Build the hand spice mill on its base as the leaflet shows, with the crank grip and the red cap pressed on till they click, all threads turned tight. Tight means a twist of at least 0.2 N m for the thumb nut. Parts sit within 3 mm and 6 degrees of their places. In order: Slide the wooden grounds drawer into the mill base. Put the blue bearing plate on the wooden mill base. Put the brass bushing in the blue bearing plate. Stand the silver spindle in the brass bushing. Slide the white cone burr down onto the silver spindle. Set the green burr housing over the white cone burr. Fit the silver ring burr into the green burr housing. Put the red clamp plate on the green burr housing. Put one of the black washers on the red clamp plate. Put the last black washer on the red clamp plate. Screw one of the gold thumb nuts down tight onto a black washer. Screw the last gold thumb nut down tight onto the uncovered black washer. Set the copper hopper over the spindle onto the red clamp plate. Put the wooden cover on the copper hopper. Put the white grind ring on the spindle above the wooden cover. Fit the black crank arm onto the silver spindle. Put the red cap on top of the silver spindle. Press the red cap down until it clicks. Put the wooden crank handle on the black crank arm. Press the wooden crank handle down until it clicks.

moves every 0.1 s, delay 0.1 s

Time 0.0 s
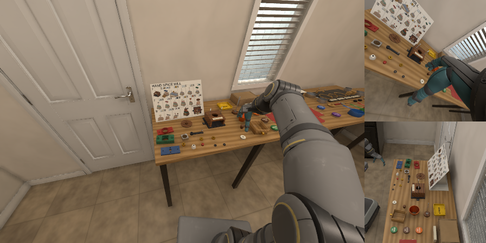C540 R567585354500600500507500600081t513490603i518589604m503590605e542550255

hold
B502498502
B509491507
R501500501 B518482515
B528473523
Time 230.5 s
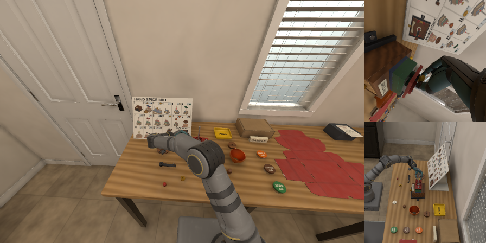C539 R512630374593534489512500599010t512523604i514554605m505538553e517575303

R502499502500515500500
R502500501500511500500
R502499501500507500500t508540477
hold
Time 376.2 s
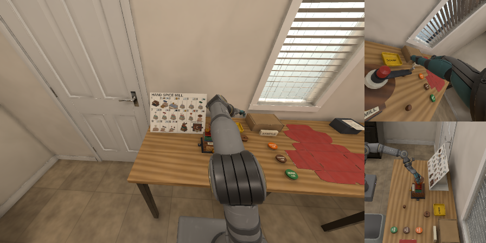C539 R564600378523596513586474544051t561540593i521602598m505607601e521554280

Rt464462504i499491505
Rt483482498
Rt494493498i500498501
R504505498499501501500t494506500i500491501m500494500
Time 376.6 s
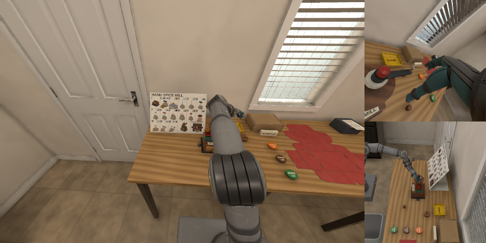C539 R564600378523596513586474544081t518491604i520590604m506590605e521554280

R509514493498503502500t496514501i500486501m500488500
R518525487498505504500t497515501i500487501m500488500
R525535480497506505500t499507500i500495500m500488500
R532542475497507506500t500504500i500495500m500495500
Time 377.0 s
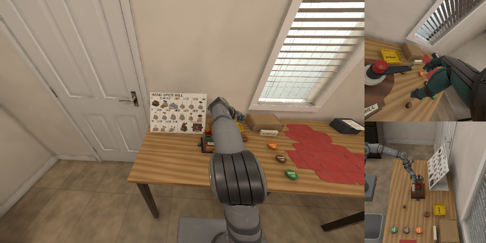C539 R566604375521597510588476542061t513504605i520576606m506578605e521554280

R535547471497508507500t500502500m500495500
R537549470497509508500t500505500i500499500m500499500
R537551469497510508500t500501500i500499500m500498500
R536552470497510508500t500502500i500498500
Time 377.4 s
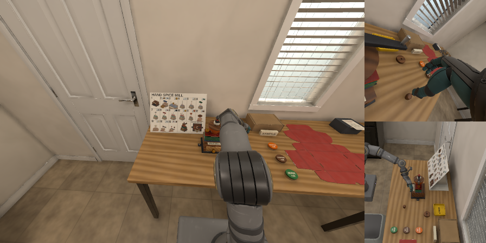C539 R576618367515599506592484535053t513508605i520573605m505573605e524554280

R534554472497509508500t500506500i500495500m500496500
R531556474497509508500t500499500i500499500m500499500
R527557478497509508500i500501500
R520553483498508508500
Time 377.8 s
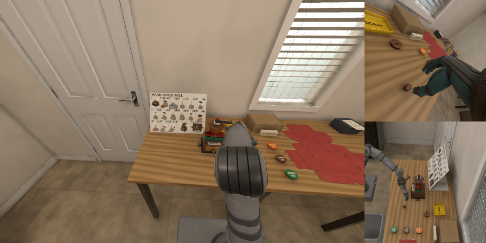C539 R586635358507600502596493527048t513510605i520570605m505571605e525555284

R514546489499507506500
R508535494499505505500
R504521497
R502510499
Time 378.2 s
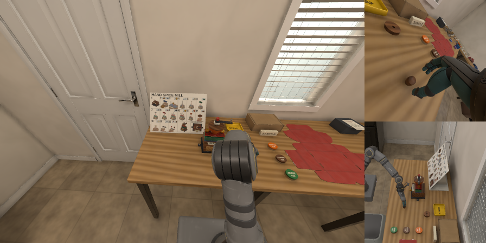C539 R590648355501600500598499520052t513507605i520571605m505571605e526559292

hold
hold
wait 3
R500505503t500504500i500495500m500495500
R500511506
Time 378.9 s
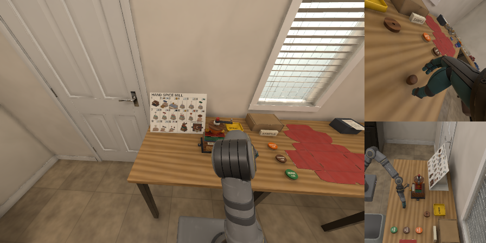C539 R590650354500600499598500519051t513507605i520571605m505571605e526560294

R500516508t500504500i500495500m500495500
R500519507501499500500t500504500i500495500m500495500
R500517505t500504500i500495500m500495500
R500514503t500504500i500495500m500495500
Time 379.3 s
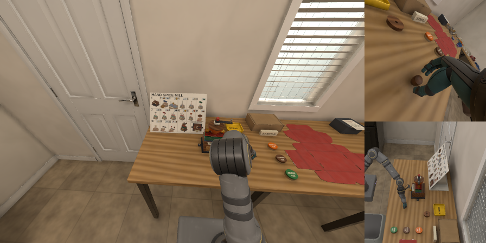C539 R590654356500600500598500519040t513512605i520564605m505564605e526563297

R500509501t500504500i500495500m500495500
R500506501t500505500i500495500m500495500
R500503500t500505500i500495500m500495500
Rt500505500i500494500m500495500
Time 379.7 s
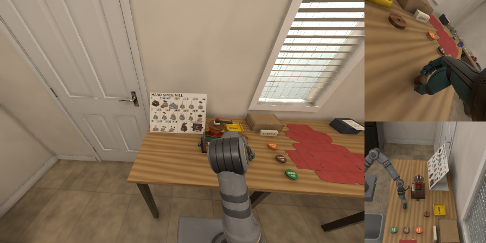C539 R590657357500600500598500520029t513517605i520558606m505558605e526564299

Rt500505500i500494500m500495500
Rt500506500i500494500m500495500
Rt500502499i500499499m500499499
Rt500509498i500497499m500497499
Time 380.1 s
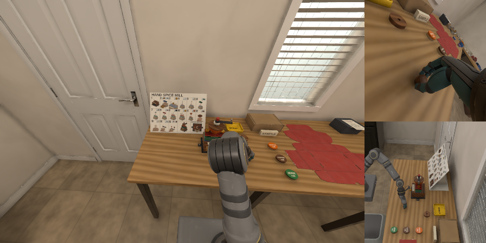C539 R590658357500600500598500520021t513520605i520553606m505554606e526565299

Rt501515496i499494498m500495498
Rt501518495i499492498m499492497
Rt501516495
Rt501517495i498490497m499490496
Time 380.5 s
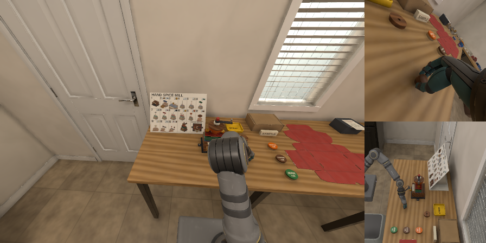C539 R590658357500600500598500520019t513522604i520553606m505554606e525565299

R500499500
R500492500
R500483501500499500500
R498469504500496500500
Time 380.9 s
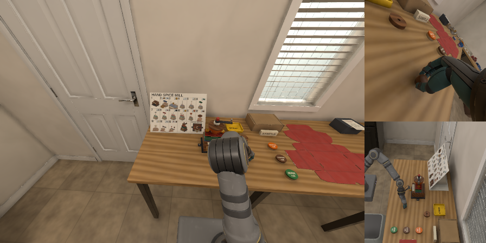C539 R590657357500600500598500520018t513522604i520553606m504554605e525564299

R496456507500493500500
R492445513500490501500
R488438517500489501500
R485435521501488501500
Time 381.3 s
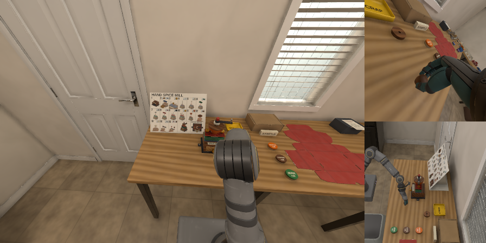C539 R588644359499600501596500527018t513522604i520553606m504554605e527559293

R483434524501487501500
R482434526501487501500
R481435527500487501500
R480436528500487501500
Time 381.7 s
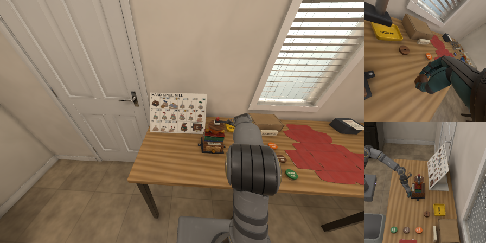C539 R583624366498600501592501539018t513522604i520553606m504554605e530555285

R478437530500487501500
R477439532501486502500
R476441533501487502500
R475447535501487502500
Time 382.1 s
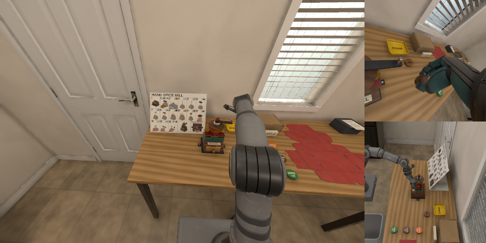C539 R576605375497600501586502551018t513522604i520553606m504554605e532554284

R474456536500488501500
R478478530500489501500
R484499522500491501500
R491508512
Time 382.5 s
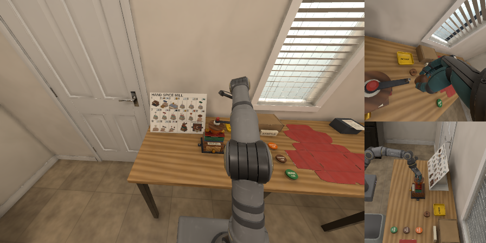C539 R569593385496600501579503562018t513522604i520553606m504554605e532558291

R497508506
hold
hold
hold
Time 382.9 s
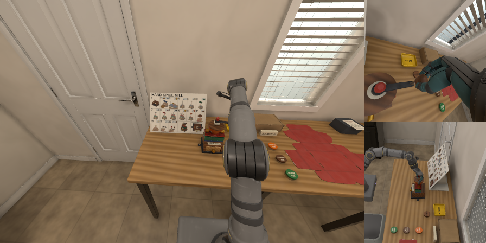C539 R567596388495600501576503564018t513522604i520553606m504554605e532559293

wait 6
R500501500501500500500
R499503500502500499500
R499504500502500498500
R499505500
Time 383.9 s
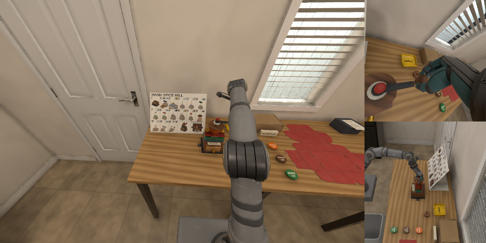C539 R567596388495600502576502564018t513522604i520553606m504554605e532559293

R499505501
R500506501
R500506500
R500507500
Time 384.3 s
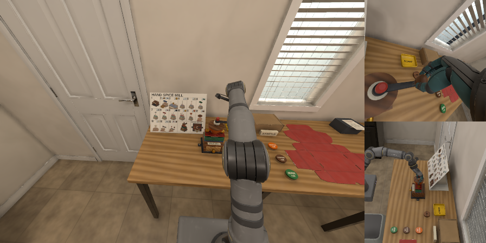C539 R567598388497600503576501564018t513522604i520553606m504554605e531558292

R500507500
R500508500
R500508500
R500508500
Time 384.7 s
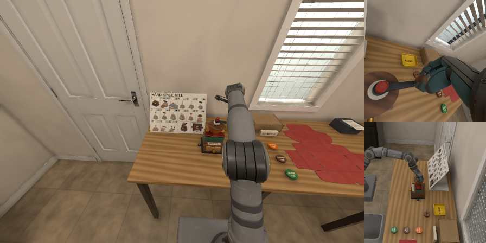C539 R567600388497600503576501564018t513522604i520553606m504554605e531558292

R501507500
R500507500
R501506500
R500504500
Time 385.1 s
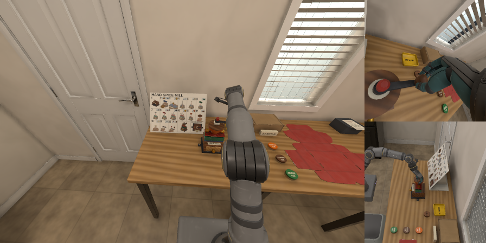C539 R567602388497600503576501564018t513522604i520553606m504554605e531558291

hold
hold
hold
Rt501513496i499492497m500493497
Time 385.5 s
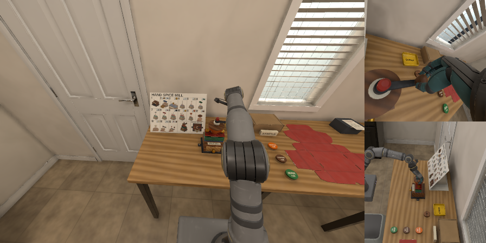C539 R567603388497600503576501564018t513522604i520553606m504554605e531558291

Rt500505499i500497499m500497499
Rt500499500i500501500m500501500
Ri500502500
Rt500499500i500502500m500502500
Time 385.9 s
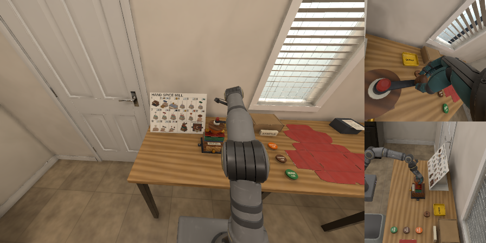C539 R567603388497600503576501564021t512520605i520554606m504555605e531558291

Rt500498500i500502500m500502500
Rt500495500i500506500m500506500
Rt500493500i500510500m500509500
Rt500495500i500508500
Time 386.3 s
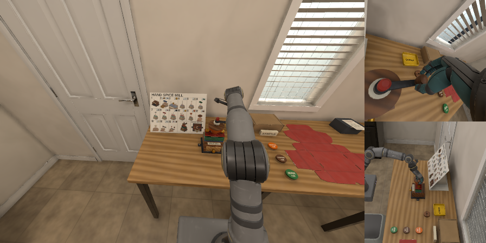C539 R567603388497600503576501564029t512517605i520558606m505559606e531558291

Rt500498500m501504500
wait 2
R501499500
R501492500
R501484500
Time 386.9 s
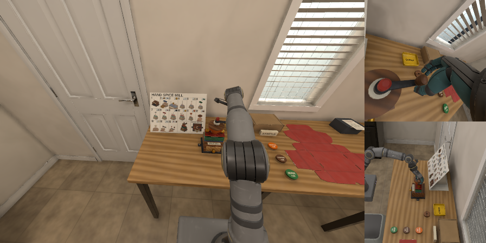C539 R567603388497600503576501564038t512514605i520565606m505565606e531558291

R501477500499501501500
R501476500498503502500
R501481500
hold
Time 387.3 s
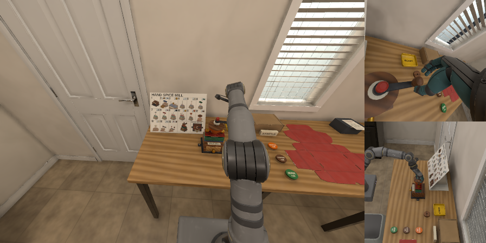C539 R567598388496600502577501564038t512514605i520565606m505565606e531558292

hold
hold
hold
hold
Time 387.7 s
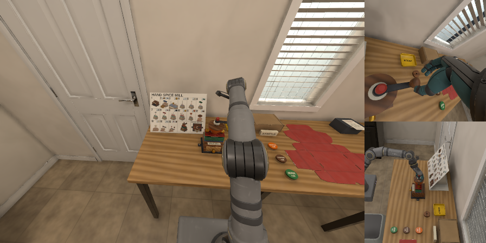C539 R567595388495600501578503562038t512514605i520565606m505565606e532559293

hold
R504498498501504507500t500496500i500504500m500504500
R506496496501509513500t500490500i500510500m500510500
R509496494501513518500t500490500i500510500m500510500
R509497493501514521500
R509499493501515522500
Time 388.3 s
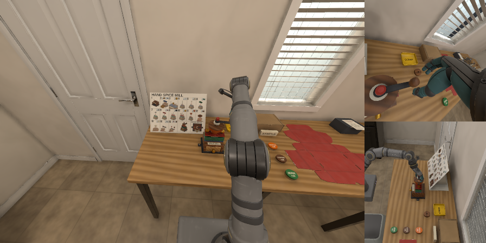C539 R568594387486599503581510557054t512506605i520573606m506573606e534559294

R510500492501515522500
R510501492501515522500
R510503492501515521500
R509504492502515522500
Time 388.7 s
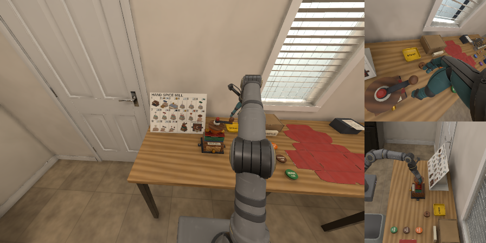C539 R570594385465593508585528544059t512504605i520575606m506575606e538560295

R508505492502515522500
R508506492502515522500
R509507492501515521500
R508508492501515521500
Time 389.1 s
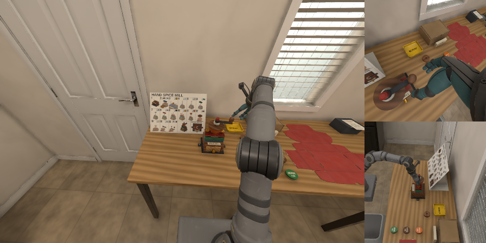C539 R572595383447583516582547532059t512503605i520575606m506575606e542560295

R508508492501515522500
R507508493501515522500
R507509493501515522500
R506509494501515522500
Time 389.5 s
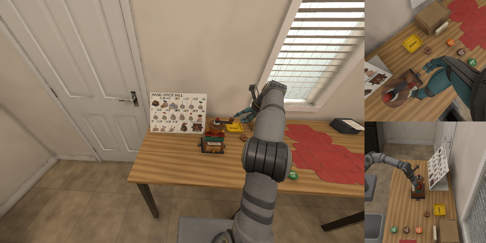C539 R573597381433569527574564520059t512503605i520575606m506575606e545560294

R505510493501515521500
R505510494502515521500
R505511494502515521500
R504511495502515522500
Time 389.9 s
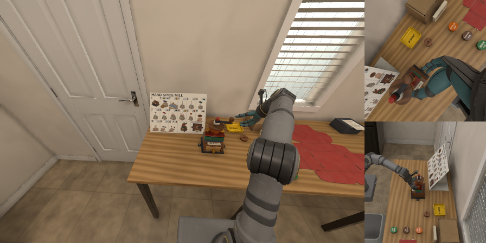C539 R575600379424552539560579510059t512503605i520575606m506575606e548559292

R504511495501515522500
R502512496501515522500
R501512497501515522500
R499512499501515521500
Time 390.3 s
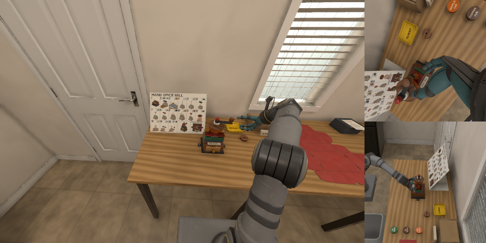C539 R576602378422534552542591504059t512503605i520575606m506575606e549558290

R498511501501515521500
R496509503501515521500
R495507505501515522500
R494505506502515522500
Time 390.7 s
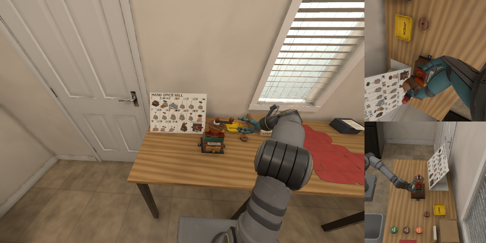C539 R575605378425516565521598500059t512503605i520575606m506575606e550558289

R493504506502514521500
R495503504501510515500
R497501502500506509500
hold
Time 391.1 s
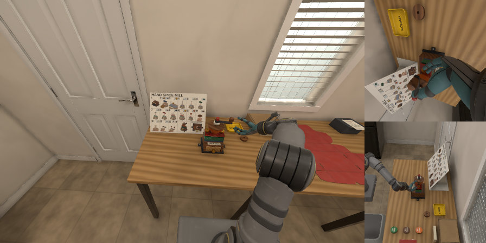C539 R573606380434499575499600501059t512503605i520575606m506575606e551558289

hold
hold
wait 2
R494500507t501501500
R488500514t501505500i500498500m500497500
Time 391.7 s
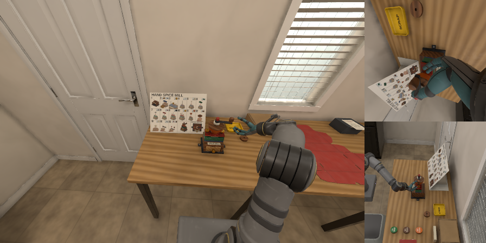C539 R573606381436497577496600500059t512503605i520575606m506575606e551557288

R483500518t500501500i500499500m500498500
R483500518t500502500
R488500512t500509500i500496500m500495499
R494500507t500501500i500501500m500499500
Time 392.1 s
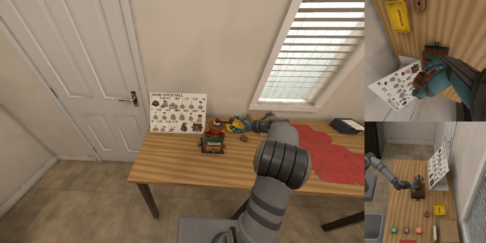C539 R569606385436497576496600500055t513506605i520574606m506573606e550558290

Rt500506500i500497500m500496500
Rt500497500i500499500m500501500
hold
hold
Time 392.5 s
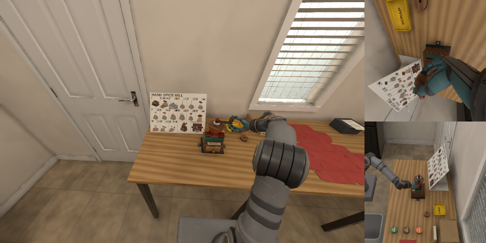C539 R568606387436497577496600500049t513510605i520572606m505571605e550558290

Rt500504500i500496500m500495500
Rt500504500m500495500
Rt500504500i500496500m500495500
Rt500504500i500495500m500495500
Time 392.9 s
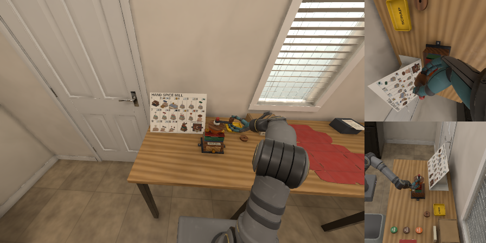C539 R568606387436497577496600500044t513511605i520568606m505567605e550558290

Rt500504500i500495500m500495500
Rt500504500i500495500m500495500
Rt500500499i500499500m500499500
Rt501511498i499495499m500495499
